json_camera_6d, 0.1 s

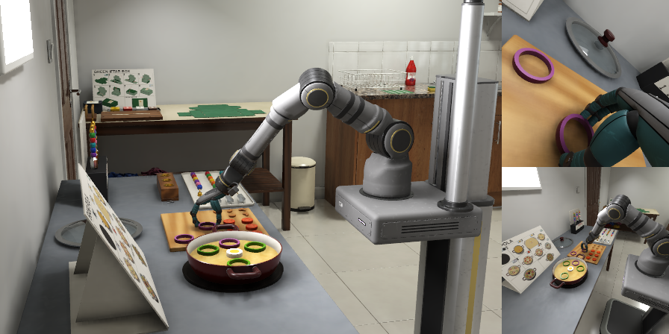R -128 167 1774, 0 97 24, -98 -5 21, 48, tips 13 9 104, 18 70 105, 3 70 105. Base. Camera 1424, 0 -97 -24
{"arm": {"position": [-0.128, 0.167, 1.774], "rotation": [-0.214, 0.234, -0.948, -0.977, -0.051, 0.208], "gripper": 0.048, "thumb": [0.013, 0.009, 0.104], "index": [0.018, 0.070, 0.105], "middle": [0.003, 0.070, 0.105]}, "base": [0.000, 0.000, 0.000]}

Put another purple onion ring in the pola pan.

{"arm": {"position": [-0.128, 0.132, 1.765], "rotation": [-0.214, 0.234, -0.948, -0.977, -0.051, 0.208], "gripper": 0.033, "thumb": [0.013, 0.020, 0.103], "index": [0.018, 0.063, 0.104], "middle": [0.003, 0.064, 0.104]}, "base": [0.000, 0.000, 0.000]}
